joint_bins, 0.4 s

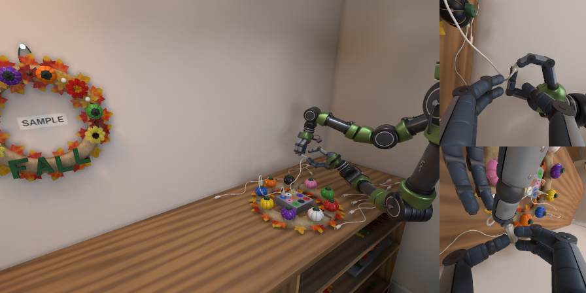R joints -20 50 59 -2 -102 -87, 691 89 177, -9 62 -78, -30 73 61, 5, tips 0 -12 127, 12 10 130, -12 11 130. L joints -35 8 78 -138 -67 -57, 645 44 177, 96 28 1, -3 6 100, 29, tips 0 24 145, 12 -23 147, -12 -22 147. Torso joints 612. Base. Camera -94 1071 630, 81 -49 -31, -53 -85 -3

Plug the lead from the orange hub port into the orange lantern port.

128 128 129 128 128 128 0 128 128 128 128 128 128 128 128 128 134 145 98 118 103 130 21 128 123 127 128 132 127 128 132 127 128 128 128 128
